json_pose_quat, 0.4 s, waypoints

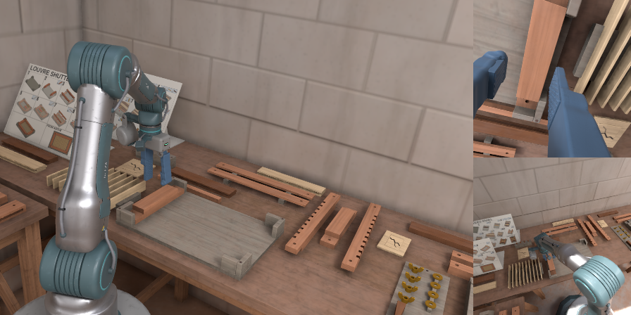R 506 25 109, 1 -1 -100, 33 94 -1, 53. Base. Camera -664 -401 761, 90 13 -42, 18 -98 10
{"arm": {"position": [0.506, 0.025, 0.109], "rotation": [0.004, 0.168, 0.986, -0.003], "gripper": 0.053}, "base": [0.000, 0.000, 0.000]}

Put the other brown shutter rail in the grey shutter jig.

{"arm": {"position": [0.507, 0.028, 0.109], "rotation": [0.006, 0.169, 0.986, -0.005]}, "base": [0.000, -0.010, 0.000]}
